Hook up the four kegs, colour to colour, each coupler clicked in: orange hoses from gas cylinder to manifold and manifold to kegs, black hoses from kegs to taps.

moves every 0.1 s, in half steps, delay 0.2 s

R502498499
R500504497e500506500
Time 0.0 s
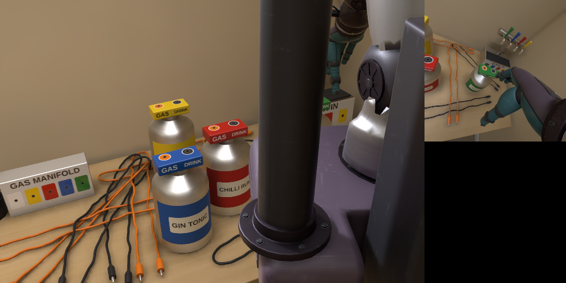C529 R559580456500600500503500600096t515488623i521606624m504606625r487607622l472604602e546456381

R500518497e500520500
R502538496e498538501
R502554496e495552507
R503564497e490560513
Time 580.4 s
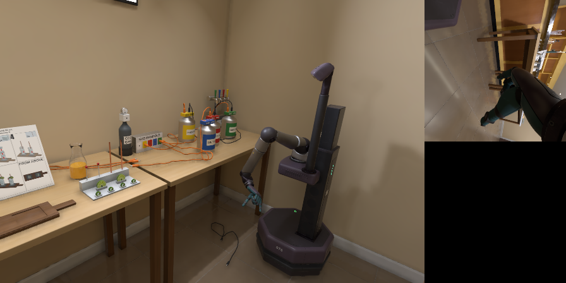C518 R579720601468571437586495450072t515488623i515606624m506544574r490540566l479539560e594601619

R500556500e500558500
R502558500e500560500
R502558500e500560500
R502558500e500560500
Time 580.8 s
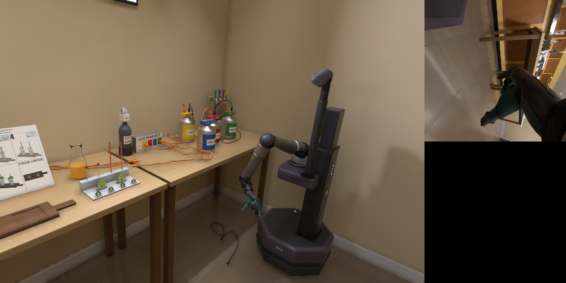C518 R579730601468571437586495450072t515488623i515606624m506544574r490540566l479539560e594611619

R500556502e500558500
R500556502e500558500
R502558502e500560500
R502560500e500562500
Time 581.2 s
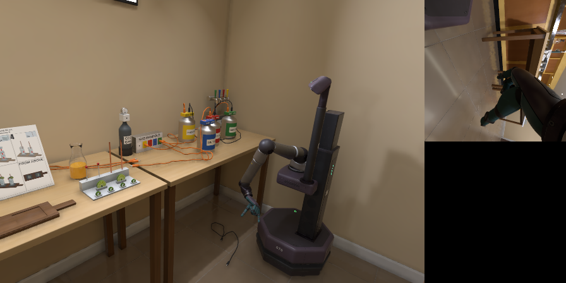C518 R579739601468571437586495450072t515488623i515606624m506544574r490540566l479539560e594620619

R502560500e500562498
R500554500e500556498
R500550500e500552500
R500550500e500552500
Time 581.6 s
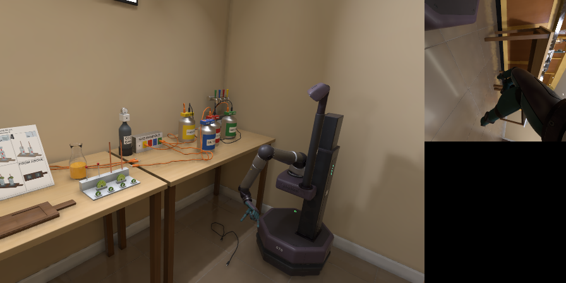C518 R579749601468571437586495450072t515488623i515606624m506544574r490540566l479539560e594630619

R502550500e500552500
R502550500e500552500
R502550500e500552500
R500550502e500552500
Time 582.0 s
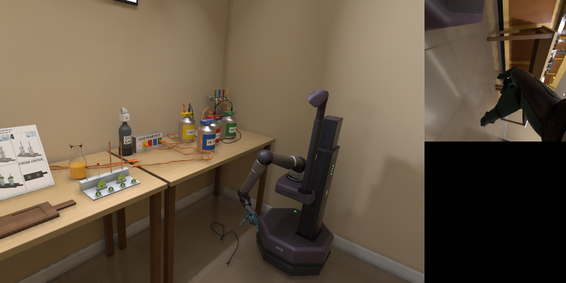C518 R579757601468571437586495450072t515488623i515606624m506544574r490540566l479539560e594638619

R500550502e502552500
R500554502e500556500
R502556500e500558498
R502554500e500556498
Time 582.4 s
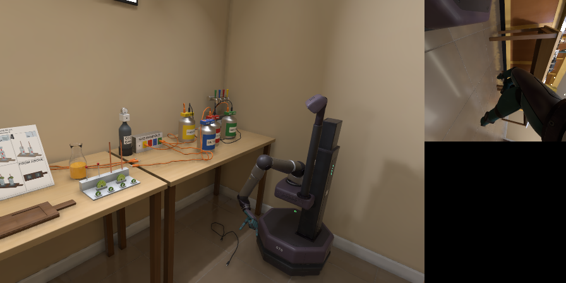C518 R579766601468571437586495450072t515488623i515606624m506544574r490540566l479539560e594647619

R500548500e500552500
R500550500e500552500
R500550500e500552500
R502552500e500554500
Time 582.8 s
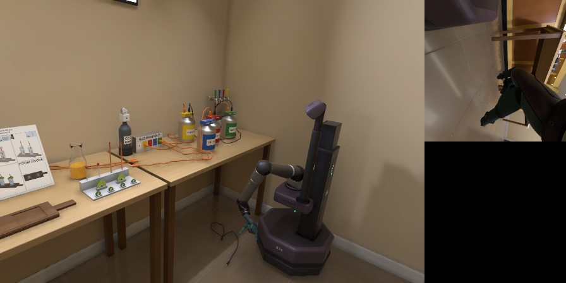C518 R579774601468571437586495450072t515488623i515606624m506544574r490540566l479539560e594656618

R502552500e500554500
R500552500e500554500
R500550500e500554500
R500548500e502552500
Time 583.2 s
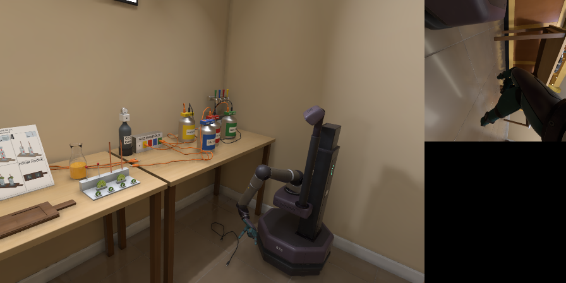C518 R579783601468571437586495450072t515488623i515606624m506544574r490540566l479539560e594664619

R500544500e504548499
R502536500e504540499
R500526500e504530499
R500514500
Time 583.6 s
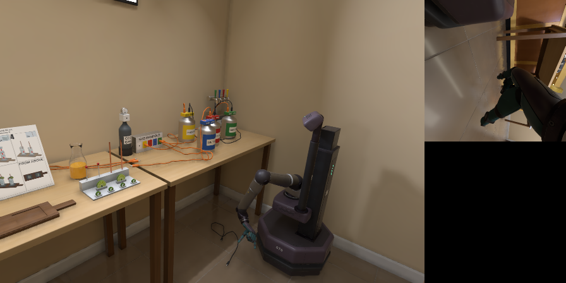C518 R579792601468571437586495450072t515488623i515606624m506544574r490540566l479539560e594674619

hold
hold
hold
R492506512t500506502i500494502
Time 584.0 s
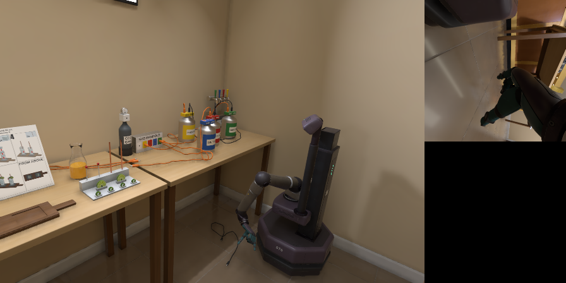C518 R579793601468571437586495450072t515488623i515606624m506544574r490540566l479539560e594676618

R480510524t500511502i500489502
R465520540t500511501i500488501
R452532553500500502500t500511500i500489500
R442548565t500509499i500490499
R434562575500498502500t500510500i500488500
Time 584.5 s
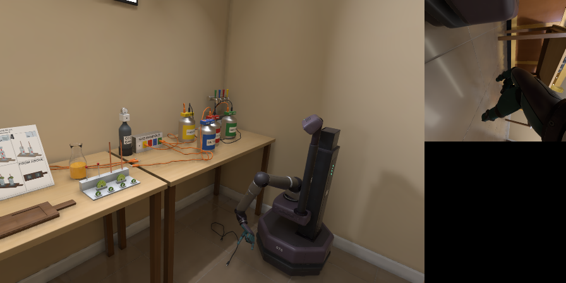C518 R577795604468571437586495450057t515497625i515595626m506544574r490540566l479539560e592678620

R430576577500498502500t500512500i500488500
R434584575t500512500i500487500e462602555
R444584564t500510500i500489500
R457578550503500504500t500509500i500495500
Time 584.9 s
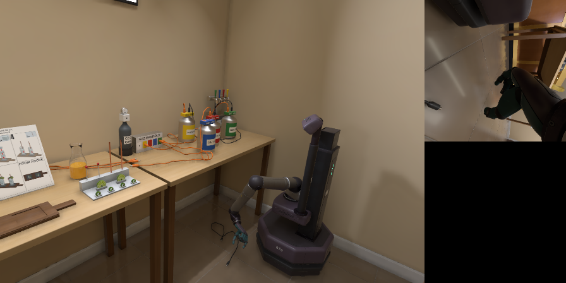C518 R565806617468571437587496451035t515511625i515579625m506544574r490540566l479539560e584693631

R472564532t500499500
R484550520t501506499i501491499m500500499r500501499l500500499
R492530510t500503500i499498500m500499500r500501500l500499500
Rt501510498i501492498m500500499r500500499l500500499
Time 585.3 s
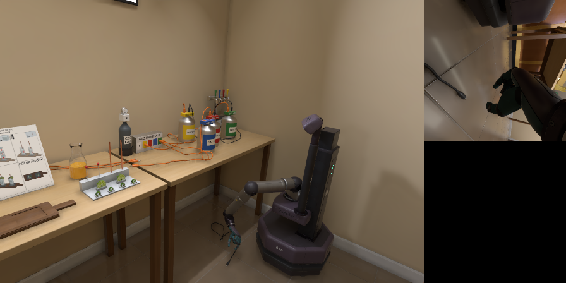C518 R558818625467571437587497451024t515519625i515572625m506544574r490540566l479539560e581706637

Rt501520495i502483495m500500497r500500497l500500498
R500500500500500500500t499500500i500502500m500501500r500500501l501500500
Rt499495502
Ri498512503m500500502r500500502l500500502
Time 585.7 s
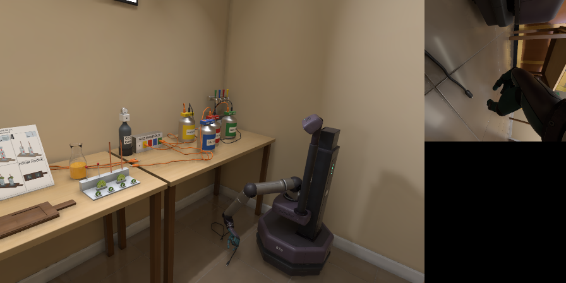C518 R557821625467571438587497451009t516529623i516562623m506543573r490540565l478539558e581707638

R499502496t500500501i499499500
R495508487t501510498i501490498m500500498r500500498l500500499
R489518476t500501500i500499500m500500501r501500500l501500500
R485530464500498500500m500500501r500500501
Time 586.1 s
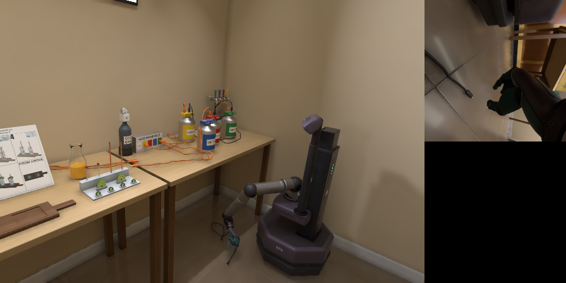C518 R557821625467571438587497451016t515525625i515568625m506544574r490540566l478539560e581708638

R482542461r500500501l500500501
R485550464500498500500
R489550474498498500500
R493542483
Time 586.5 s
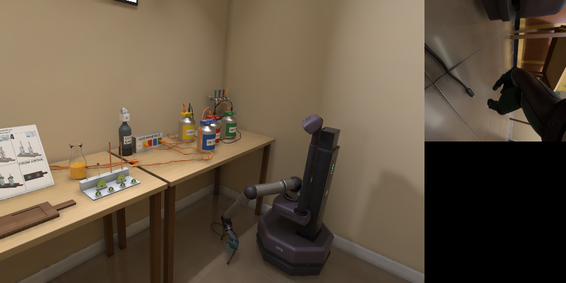C518 R555825621468571437587497451013t515527624i515567625m506544574r490540566l479539560e582712637

R496530491
R499516496500500502500
hold
hold
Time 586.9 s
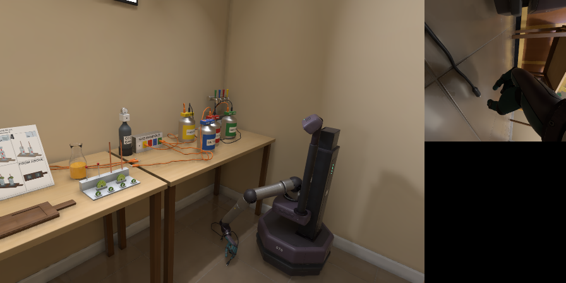C518 R554833617468571437588496452014t515526625i515567625m506544574r490540566l478539560e583720638

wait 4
R498498500
R496498499
hold
hold
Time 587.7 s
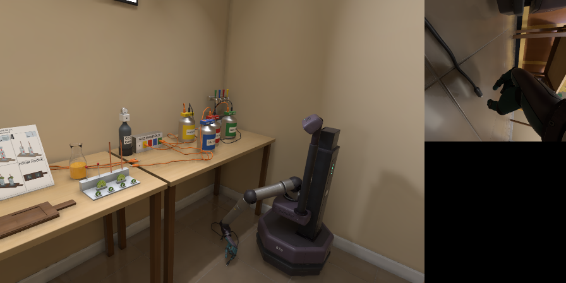C518 R554834617468571437588497452014t515526625i515567625m506544574r490540566l478539560e583720638

hold
hold
Re493496516
Re488488531
R500498502e483482548
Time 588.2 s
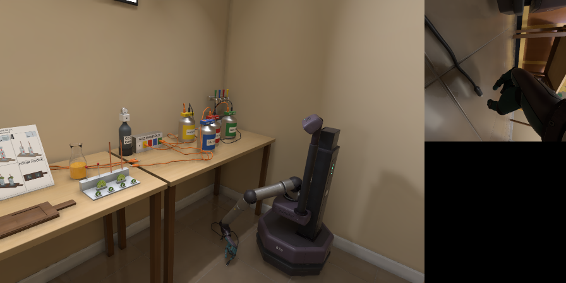C518 R553834617468571437588497452014t515526625i515567625m506544574r490540566l478539560e583720638

Re484478554
R500502500e487494547
R500512498500498500500e496506531
R499520496
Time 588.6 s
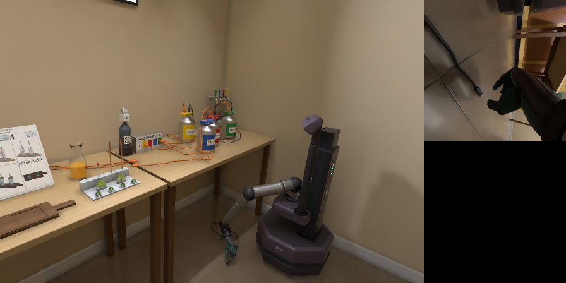C518 R553834617468570437588497452014t515526625i515567625m506544574r490540566l478539560e581718644

R499528496
R501534496
R500536498500498500500
R500534498
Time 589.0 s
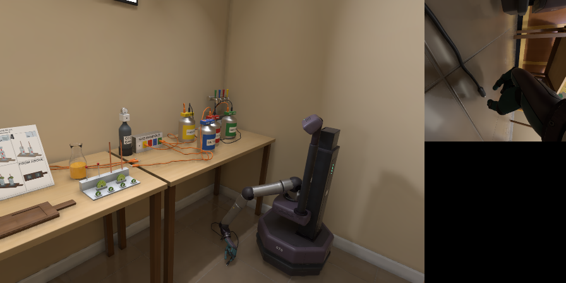C518 R553837616468571436588497453014t515526625i515567625m506544574r490540566l478539560e580720648

R500530500
R500526500
R500520500
R500512500
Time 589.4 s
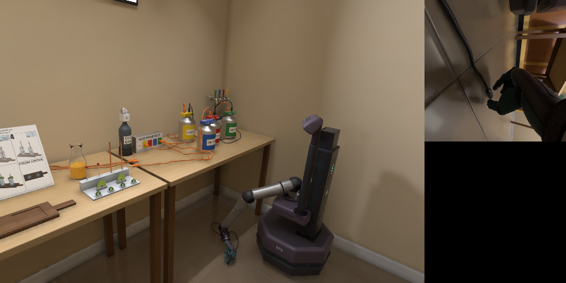C518 R553844616469571436589497454014t515526625i515567625m506544574r490540566l478539560e582728649

hold
hold
Rt502499500
hold
Rt503499500
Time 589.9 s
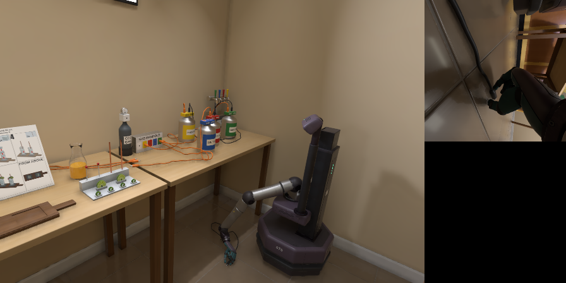C518 R553845616469570436589497454014t513527624i515567625m506544574r490540566l478539560e582729650

Rt503505500i500496500
Rt502504500
R502500500
Rt501505500i500496500
Ri500495500
Rt502505500
Rt502506500i501494500
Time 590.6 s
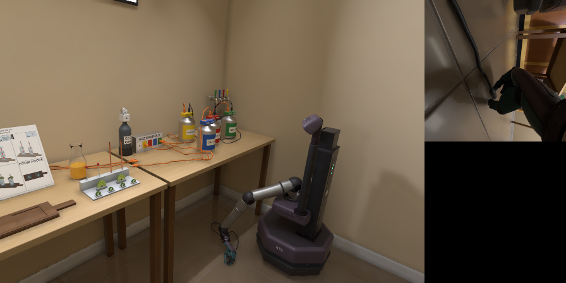C518 R553845616469570436589497454011t513528624i515564625m506544574r490540566l478539560e582729650

R500500500i501493500
Rt502506500i501493500
Rt502507498i502491497
Rt503518493i504481492m500500497r500500497l501500498
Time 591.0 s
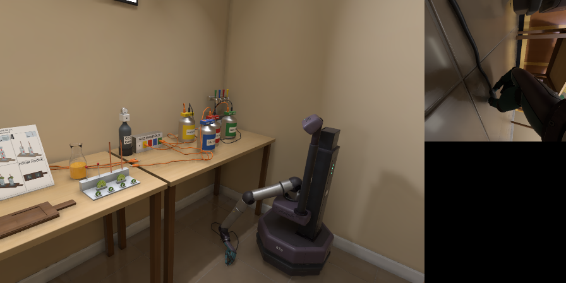C518 R553845616469570436589497454005t514533625i515562627m506544574r490540566l478539560e582729650

Rt504528488i506471486l501500497
Rt504529487i506468484m500500497r500500497
Rm500500497r500500497l501500497
Ri506469485m500500497r500500497
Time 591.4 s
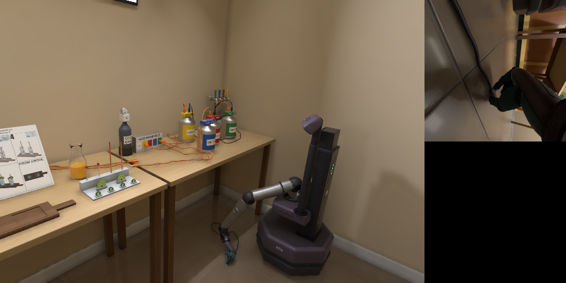C518 R553845616469570436589497454001t514536624i516561626m506544572r490540564l479539558e582729650

R502490502t504527488m500500497r500500497l501500498
R509476502501500504500m500500497r500500497l500500498
R517452503499500506500
R525428501498500509500t503519493i504476490m500500497r500501497l500500498
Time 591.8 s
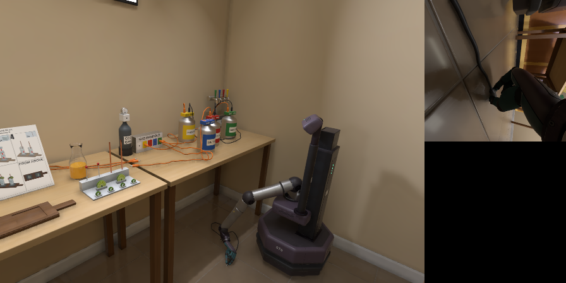C518 R553845616469570436589497454001t514536624i516560626m506544569r490540561l479539555e582729650

R529402500494500511500t502512496i502483494m500500497l500501498
R530380496493500516500m500500497
R525366493491500516500t502514495i503482493m500500497r499501498
R518360486489502517500t503518494i504480492m500501498l500501499
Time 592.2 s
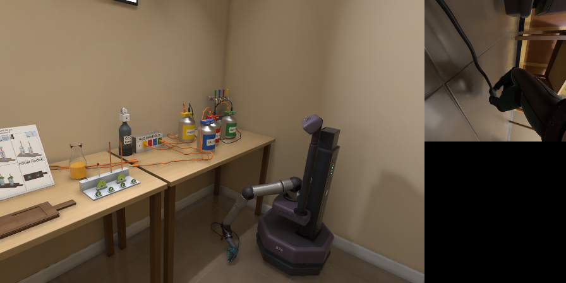C518 R556835617466568435589500454002t514535624i515560626m507544566r491541558l479539553e580716648

R509360482487504515500t503521492i504477491r499501499
R501360475485508515500t504524490i504475489r500502499l500501499
R496360472483510516500t505527489i503473487
R494362469483512518500t507529487i501471485
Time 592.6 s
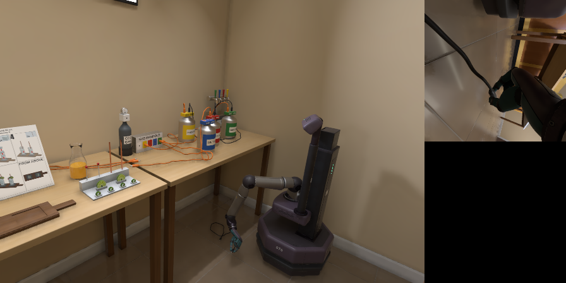C518 R559810614458560432587506452002t513535624i520558626m507545563r490542556l478541551e580689647

R493362467481514518500t509529487
R493360465481516518500i505472486
R497360464479518517500
R501360465479518517500
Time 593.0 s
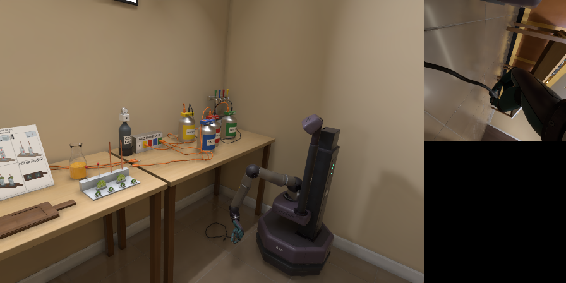C518 R558790610449551430584510446002t511535624i516558626m507545563r490543556l478541551e584674649

R505364466477520515500
R510364467475520515500e556412513
R516366466473522516500
R519366463471524516500t510529487
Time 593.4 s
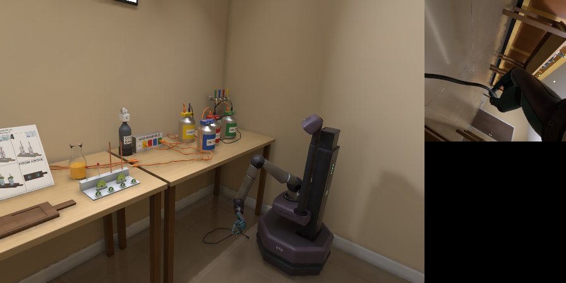C518 R557767604438537431576510436002t512535624i517558626m507545563r490543556l478541551e591657652

R521374463473524516500
R522386467474524513500
R521406471478520513500
R516428478482516510500t505527489i504474488
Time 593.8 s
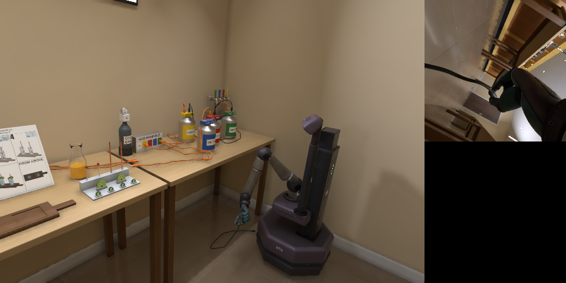C518 R559745599426522436566506426002t514534624i517558626m507545563r490543556l478541551e601644654

R511454485487510507500t503519493i502482493l500501500
R507476493t502515495i502487495m500500499
Ri502487495
R502496500498500502500t501515495
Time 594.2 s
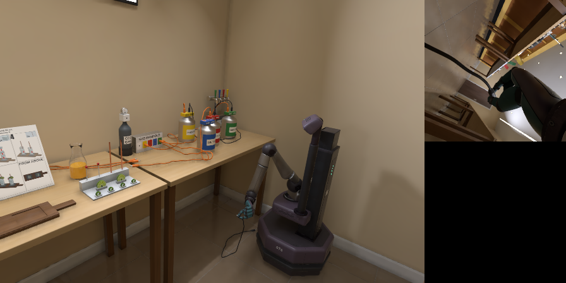C518 R561732595419511442559501419003t517534624i516558626m507545563r490543556l478542551e608638655

hold
hold
hold
hold
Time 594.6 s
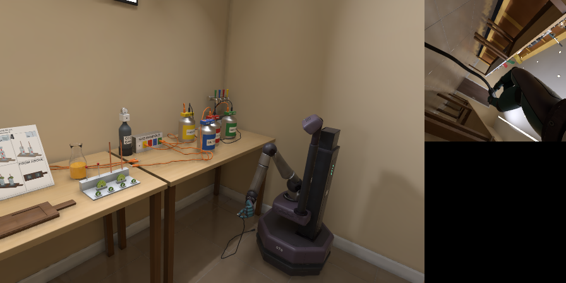C518 R561731594419509442558501419003t517534624i516559626m507545562r490543556l478542551e608638655

hold
hold
Rt500514496i502485495m500500501
hold
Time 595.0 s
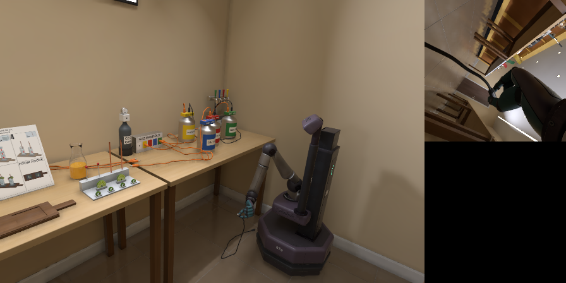C518 R561731594419509442558501419003t517534624i516559626m507545562r490543556l478542551e608638655

hold
hold
hold
hold
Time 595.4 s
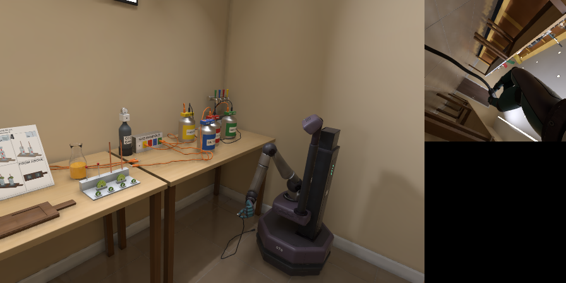C518 R561731594419509442558501419003t516534625i516559626m507545563r490543556l478542551e608638655

hold
hold
R500496500
R500490500t500515495e501492496
R500482500e501484496
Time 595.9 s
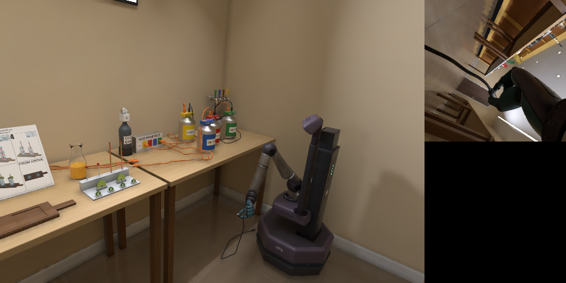C518 R561731594419509442558501419003t516534625i516559626m507545563r490543556l478542551e608638655

R502474500e501474496
R502468500e500468498
R502460502e500460498
R500450502e502452500
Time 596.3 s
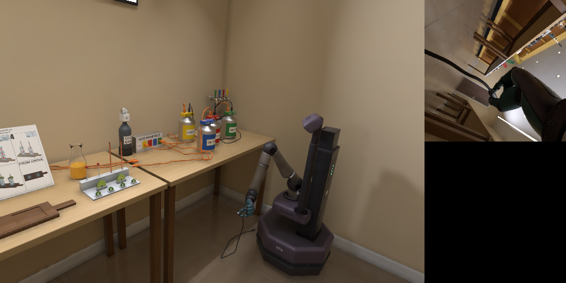C518 R561728594419509442558501419003t514534624i516559626m507545563r490543556l478542551e608635654

R500442502e504444501
R500434500e509438502
R502436500e506438501
R502438500e504440501
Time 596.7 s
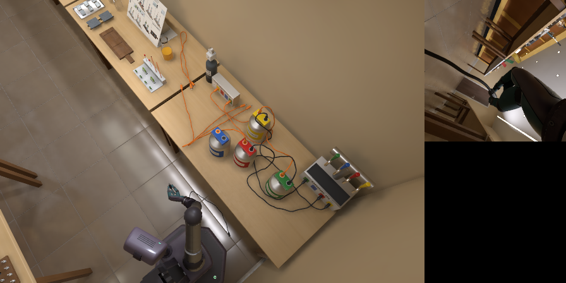C568 R419955345459509591409501459003t514534624i516559626m507545563r490543556l478542551e468864287

R499444498e500444500
R499444498e500446500
R500444500e500446500
R500444500e499444498
